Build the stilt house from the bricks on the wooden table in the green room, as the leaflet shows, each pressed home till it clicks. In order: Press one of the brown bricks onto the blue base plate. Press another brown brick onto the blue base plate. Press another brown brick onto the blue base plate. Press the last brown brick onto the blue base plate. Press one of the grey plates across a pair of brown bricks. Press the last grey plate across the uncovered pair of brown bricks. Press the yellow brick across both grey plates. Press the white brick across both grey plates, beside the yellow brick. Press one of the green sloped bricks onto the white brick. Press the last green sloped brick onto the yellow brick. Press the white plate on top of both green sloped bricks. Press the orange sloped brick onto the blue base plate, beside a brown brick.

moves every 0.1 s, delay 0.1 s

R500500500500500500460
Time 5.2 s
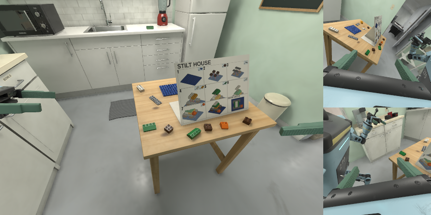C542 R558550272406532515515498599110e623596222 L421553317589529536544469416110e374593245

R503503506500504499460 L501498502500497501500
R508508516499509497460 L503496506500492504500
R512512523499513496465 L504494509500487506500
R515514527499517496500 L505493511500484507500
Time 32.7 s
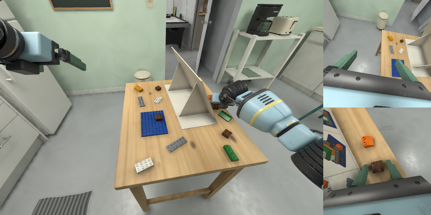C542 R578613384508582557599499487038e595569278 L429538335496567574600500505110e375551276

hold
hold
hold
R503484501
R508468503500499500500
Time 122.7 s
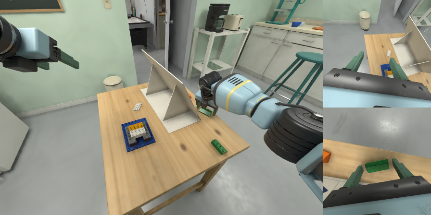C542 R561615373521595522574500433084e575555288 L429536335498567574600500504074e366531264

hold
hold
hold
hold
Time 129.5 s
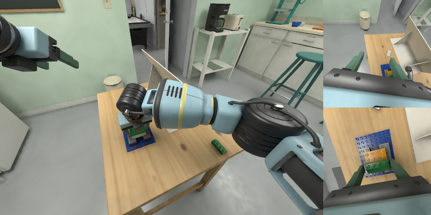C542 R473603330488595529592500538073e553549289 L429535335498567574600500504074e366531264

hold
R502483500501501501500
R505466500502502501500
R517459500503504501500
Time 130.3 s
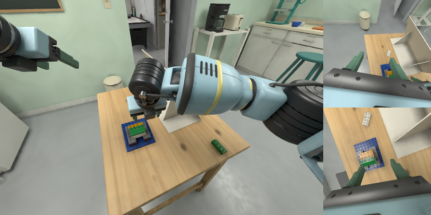C542 R490580329489591540596500527073e571538289 L429535335498567574600500504074e366531264

R549477497506507501500
R551478497505508501500
R551478497505508501500
R550478496506508501500e544489481
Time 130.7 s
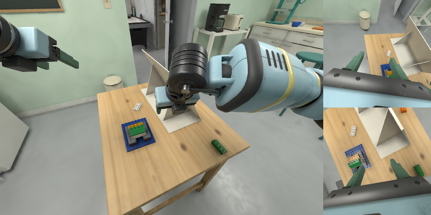C542 R512570327492587548599501516073e592534284 L429535335498567574600500504074e366531264

R550477496506508500500
R551477496506507500500
R551478497506507500500
R551478497506508500500
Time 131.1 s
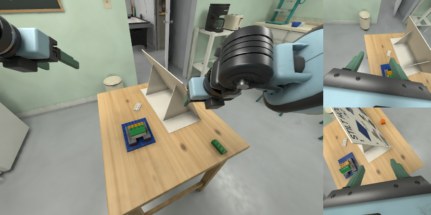C542 R532561325496582557600501506073e605531276 L429536335498567574600500504074e366531264

R550478496505508500500e533493471
R551477496505507499500e532492468
R551477496506507499500
R551478496506508499500
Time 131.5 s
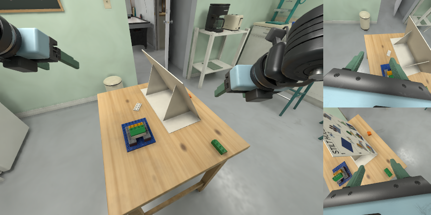C542 R557550323504576565600500494073e624528259 L429536335498567574600500504074e366531264

R551478496506508499500
R551477496506507499500
R550478495506507499500
R546480495505507499500e516501470
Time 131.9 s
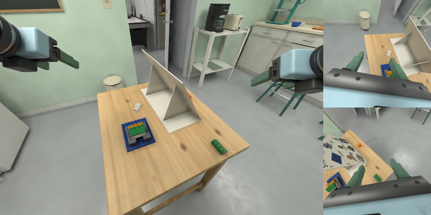C542 R579540321512570571598501482073e634530245 L429536335498567574600500504074e366531264

R537484497504505499500e510499477
R521490499502503499500
hold
R500500500
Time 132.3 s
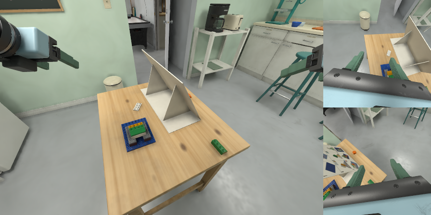C542 R589535320516567572597500478073e637530238 L429536335498567574600500504074e366531264

hold
hold
B501496505
B504489515
B507482526
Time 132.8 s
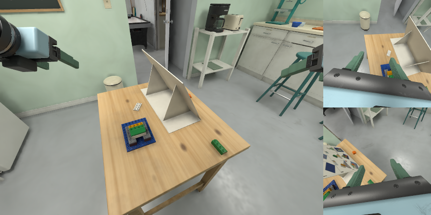C542 R589535320517567572597500477073e638530240 L429536335498567574600499504074e367531264

B510476535
B512471540
B513469543
B512469543
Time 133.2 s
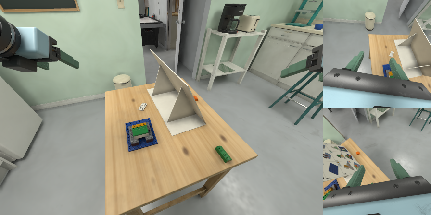C542 R589535320517567572597500477073e638530241 L429536335498567574600500504074e367531263

B512471541
B510476535
B507482527
B504489517
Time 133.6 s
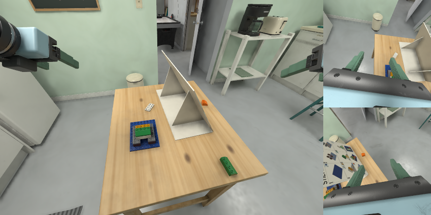C542 R589536320517567572597500477073e637529239 L429535335497567574600500504074e366531263

B502496506
hold
hold
hold
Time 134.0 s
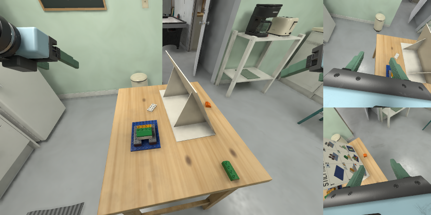C542 R589535320517567572597500477073e637529238 L429536335498567574600500504074e366531264

hold
hold
hold
L502501499500501500510
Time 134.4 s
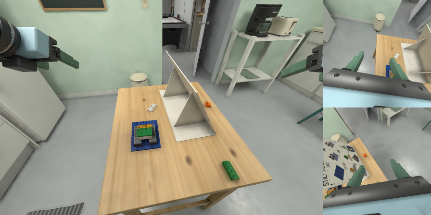C542 R589535320517567572597500477073e637529238 L429536335498567574600500504074e366531264

L515507496499504500500
L530513492499508500500
L541518490498511500500
L547521488498513500500
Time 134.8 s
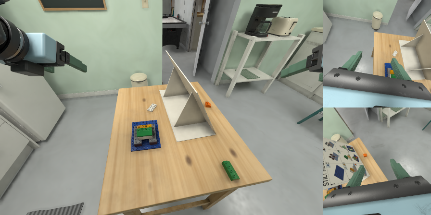C542 R589535320517567572597500477073e637530238 L436539333502568574600500497084e368531267

L549522487498514500500e516500519
L549522487498514501500
L549521486498514501500
L549522486497514500500
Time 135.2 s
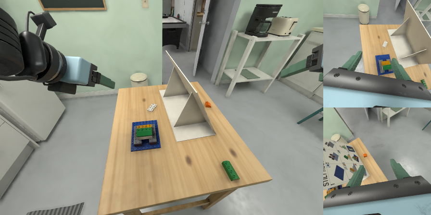C542 R589535320517567572597500477073e637530238 L460549327518570569597500475084e378533278

L549522486497514500500e525505523
L549522486498515501500e527503522
L548522487498514501500
L548522486498514501500
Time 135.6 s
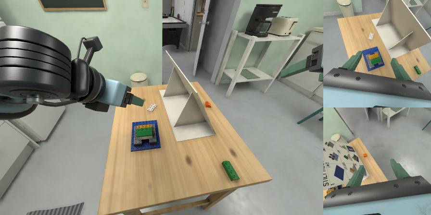C542 R589536320517567572597500477073e637530238 L481559320531573561589500454084e390535288

L548522486498514501500
L548521486498514501500e533508518
L548521486498515501500e535508516
L548521486499514501500e535511515
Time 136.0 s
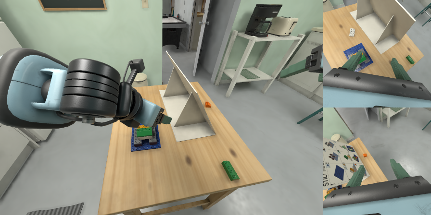C542 R589536321517567572597500477073e637530238 L500568315540575552579500439084e401539295

L548523486499514501500e538512513
L548521485498514501500e539511510
L548521485498514501500e540511508
L547521485499514501500e539511506
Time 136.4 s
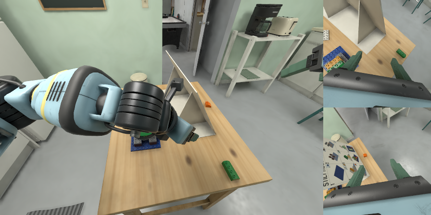C542 R589536321517567572597500477073e637530238 L524578307550577539562500422084e423544301

L546522486499514502500e538512504
L547522486499514502500e541512501
L547522485499514502500e540511499
L546524485499514501500e539510497
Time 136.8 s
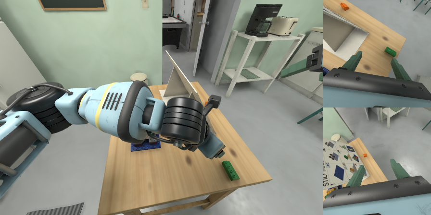C542 R589535320517567572597500477073e637530238 L545588300554580527544500410084e441549302

L544527486499514501500e539514494
L539530488499514502500e535516492
L527533491500512502500e523516493
L514533495500509501500
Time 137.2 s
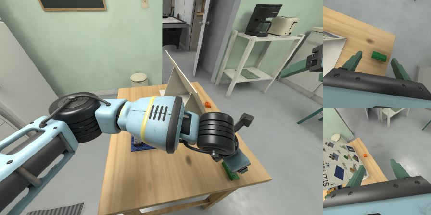C542 R589536320517567572597500477073e637530238 L563600294556582514524500403084e456555299

L505520499
hold
hold
L499500500
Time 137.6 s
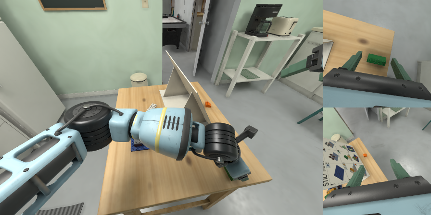C542 R589535320517567572597500477073e637529238 L565607293556582511518500402084e457558298

hold
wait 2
L500511498500502500500
L501521497500503500500
L500521498
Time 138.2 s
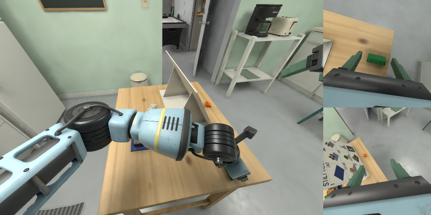C542 R589535320517567572597500477073e637530238 L565609293557582510517500401084e457559298

L500514499
L500507500
L500503500
hold
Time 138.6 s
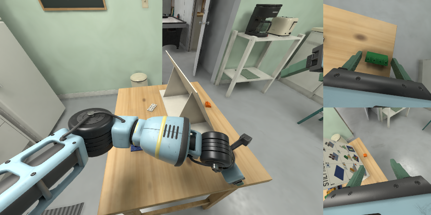C542 R589535320517567572597500477073e637530238 L565616292557582509516500401084e457563297

L500500500499500500469
hold
L500500500500500500500
hold
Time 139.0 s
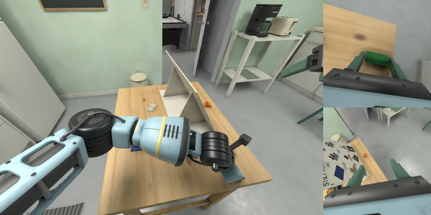C542 R589535320517567572597500477073e637530238 L565616292557582509516499401063e457563297

hold
hold
L500485501500496500500
L499470502500491500500
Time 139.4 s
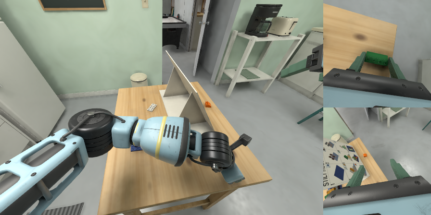C542 R589535320517567572597500477073e637529238 L565613293557582510518500402062e457562297

L494461503500486500500
L488460504500483500500
L478465507500482500500e489477506
L468473508500482501500
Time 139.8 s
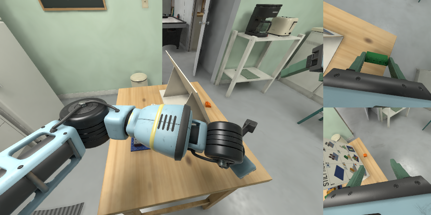C542 R589535320517567572597500477073e637530238 L559597295553582523541499409062e454553299

L461482509500482501500
L458490510500482500500
L456495511500482500500
L455499512500482501500
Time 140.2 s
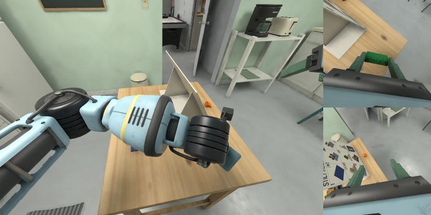C542 R589536320517567572597500478073e637530238 L541591299545582536564499423062e442550302

L455500514500482501500
L456501515500481501500e470498501
L457501518500481500500e472497499
L458500520500482501500
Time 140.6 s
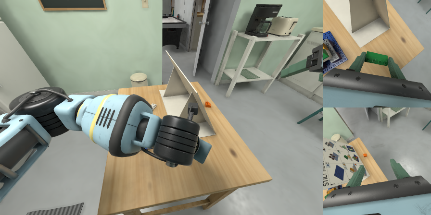C542 R589535320517567572597500477073e637529238 L524591305534582546581499441062e433550302

L459500523500482501500
L460501525500482500500
L462501527500482500500
L463500528500482500500
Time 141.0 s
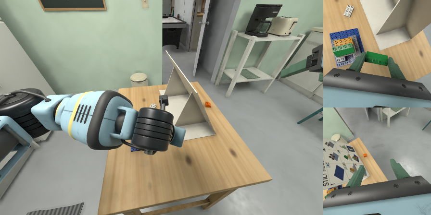C542 R589535320517567572597500477073e637530238 L505592317518582554595499469062e418550300

L464500529500482501500e481496496
L465502530500482501500e484495496
L466505530500482500500
L467509528500482500500
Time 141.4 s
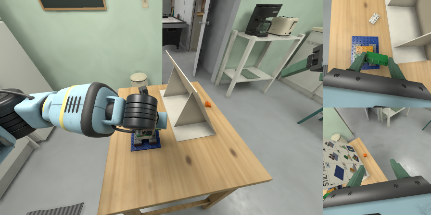C542 R589535320517567572597500477073e637529238 L489592330503582557600500496062e410549298

L475517520500485500500
L485522512501489500500
L493516506501494500500
L498506502500498500500
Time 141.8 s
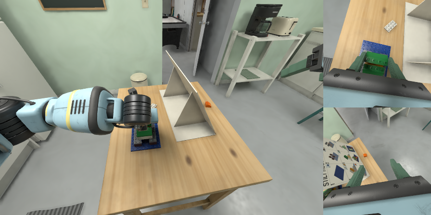C542 R589535320517567572597500477073e637529238 L481599337493582557599499513062e408553297

hold
hold
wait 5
L500501497
L501502495500501500500
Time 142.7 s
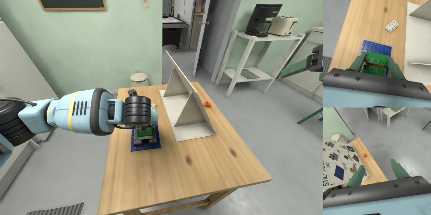C542 R589535320517567572597500477073e637529238 L481600336493582557599499513062e408554297

L501502496
L501502497500501500500
hold
L500501499
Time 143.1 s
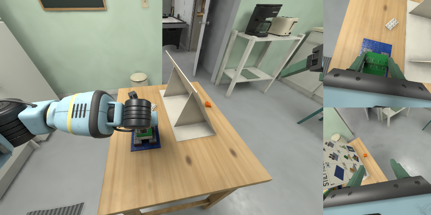C542 R589535320517567572597500477073e637529238 L482601335494582557599499512062e408554297

L500502500
L500503500
L500504500
L500504500
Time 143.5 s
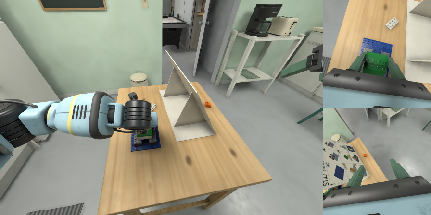C542 R589535320517567572597500477073e637529238 L482602335494582557599499512062e408555297

L500506500
L500510500
L500513500
L500516500
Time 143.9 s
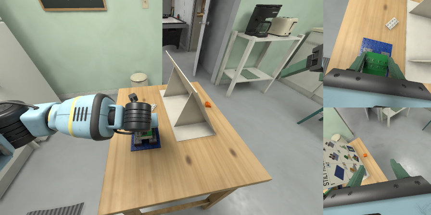C542 R589535320517567572597500477073e637530239 L482603335494581558599499512062e408556297

L500516500
hold
hold
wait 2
L500518500
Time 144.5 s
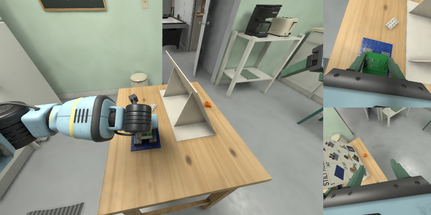C542 R589535320517567572597500477073e637530239 L482603336494581559599499512062e408556297

L500520500
L500520500
hold
hold
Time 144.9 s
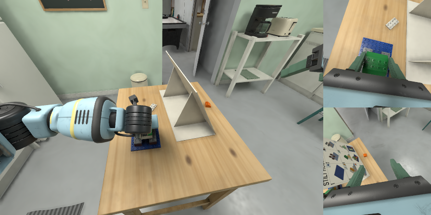C542 R589535320517567572597500477073e637530239 L482604336493580559599499512063e408557297

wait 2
L500510500
L500503500497501500511
L500501500e499496500
L500501500498500500500e499497500
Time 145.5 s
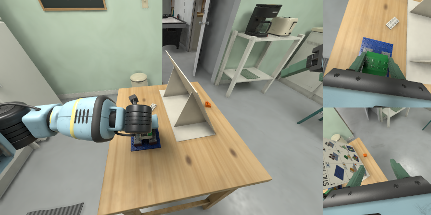C542 R589535320517567572597500477073e637529238 L482604335493581558599500511072e408556296

Le500498500
hold
hold
hold
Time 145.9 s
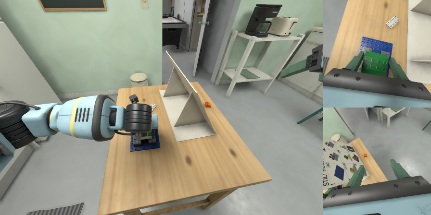C542 R589536320517567572597500477073e637530238 L482604335493582557599500512074e408556297

L500485505500502500500
L501471512500505500500
L504473529500509499500
L506483544500513499478
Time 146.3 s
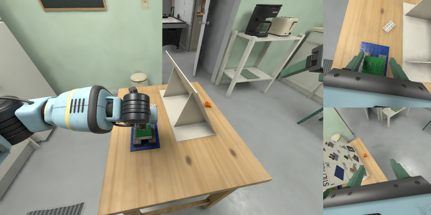C542 R589536320517567572597500477073e637530238 L483596342498582557600500504074e407551297

L506491553501515500500e503492502
L506496554501515500500e507494503
L506501554501515499500e511499504
L507506553501516499500
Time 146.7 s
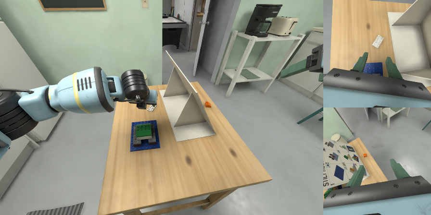C542 R589536320517567572597500477073e637530238 L485593362509582557599500485052e409549298

L506517549501516500500
L505526542501515499500
L504534526501513499500
L503536511501510500500
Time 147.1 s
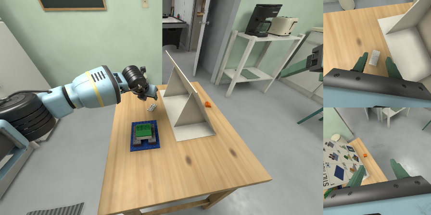C542 R589535320517567572597500477073e637529238 L487603382523581553592499461052e418554299

L501524502501506500500
L500509500
hold
hold
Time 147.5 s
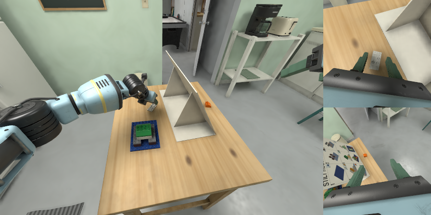C542 R589535320517567572597500477073e637529238 L488609383526581553590500456052e418558299

hold
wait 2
L501511499
L502521500500501500500
L501522500
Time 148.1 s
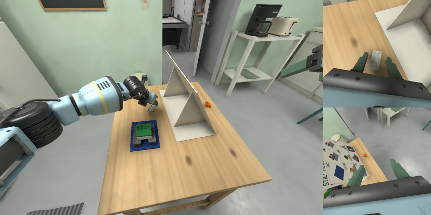C542 R589535320517567572597500477073e637530238 L488614382526581552590500456052e419560299

L500515501
L500508500
hold
hold
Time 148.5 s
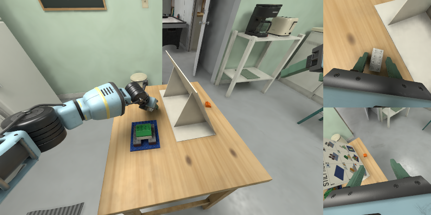C542 R589535320517567572597500477073e637530238 L488618382526581553589500455052e420562299

L500500500500500500469
hold
L500500500
hold
hold
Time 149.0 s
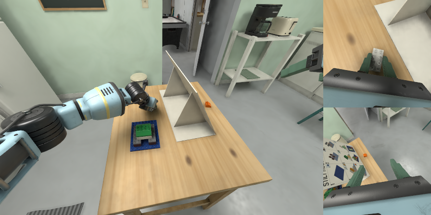C542 R589535320517567572597500477073e637530238 L488618382526581553589500455031e420562299

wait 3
L500485500500504500500
L501470499500509500500
L502461496500514500500
L502461490500517500500e486480500
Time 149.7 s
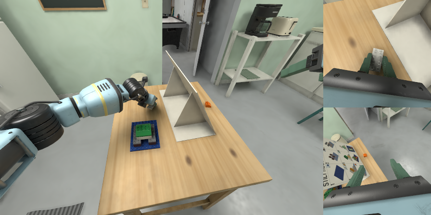C542 R589535320517567572597500477073e637530238 L489610382531581550585500447031e417558299

L500462483500518500500
L499467474500519500500
L498476465500519500500
L497484460500518500500
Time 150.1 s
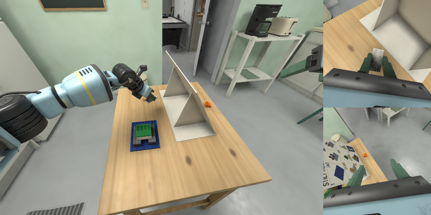C542 R589536320517567572597500477073e637530238 L488596375542581542570501429031e410552298

L497492457499518500500
L497498455499518500500
L496500455499518499500
L495502455499519500500
